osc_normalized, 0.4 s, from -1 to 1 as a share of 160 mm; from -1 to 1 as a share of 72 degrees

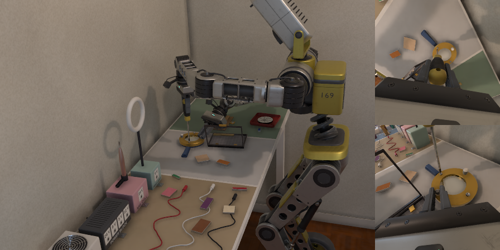R 478 -39 39, 39 78 -49, 90 -44 1, 13. L 522 15 192, 0 0 -100, 60 -80 0, 32. Base. Camera -142 1696 949, 33 -84 -42, -94 -33 -8

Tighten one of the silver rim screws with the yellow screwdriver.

[0.000, 0.000, 0.000, 0.000, 0.000, 0.000, 1.00, -0.001, -0.004, -0.055, 0.000, -0.003, 0.266, 1.00, 0.000, 0.000, 0.000]
